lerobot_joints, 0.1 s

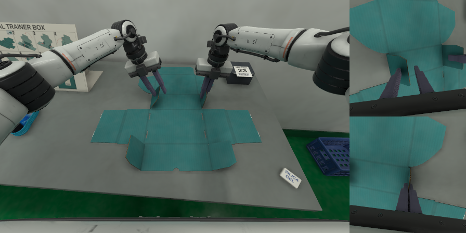R joints 94 14 -111 48 -68 75 30, 617 -132 49, 1 11 -99, 0 -99 -11, 2. L joints 83 15 -80 48 -84 80 31, 618 72 70, 1 -34 -94, 0 -94 34, 40. Torso joints 322. Base. Head 0 52. Camera 146 0 484, 62 0 -78, 0 -100 0
{"right_j1.pos": 94.5, "right_j2.pos": 14.1, "right_j3.pos": -111.2, "right_j4.pos": 48.5, "right_j5.pos": -67.9, "right_j6.pos": 74.6, "right_j7.pos": 30.5, "right_grip.pos": 2, "left_j1.pos": 82.8, "left_j2.pos": 15.1, "left_j3.pos": -80.4, "left_j4.pos": 48.4, "left_j5.pos": -83.9, "left_j6.pos": 80.3, "left_j7.pos": 31.1, "left_grip.pos": 31, "t1.pos": 321.8, "forward.pos": 0.0, "left.pos": 0.0, "turn_left.pos": 0.0, "pan.pos": 0.1, "tilt.pos": 51.6}

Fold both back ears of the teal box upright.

{"right_j1.pos": 94.4, "right_j2.pos": 14.2, "right_j3.pos": -111.2, "right_j4.pos": 48.5, "right_j5.pos": -67.8, "right_j6.pos": 74.6, "right_j7.pos": 30.5, "right_grip.pos": 0, "left_j1.pos": 79.5, "left_j2.pos": 14.8, "left_j3.pos": -78.7, "left_j4.pos": 47.3, "left_j5.pos": -82.3, "left_j6.pos": 76.6, "left_j7.pos": 28.8, "left_grip.pos": 31, "t1.pos": 321.8, "forward.pos": -0.1, "left.pos": 0.0, "turn_left.pos": 0.0, "pan.pos": 0.1, "tilt.pos": 51.6}
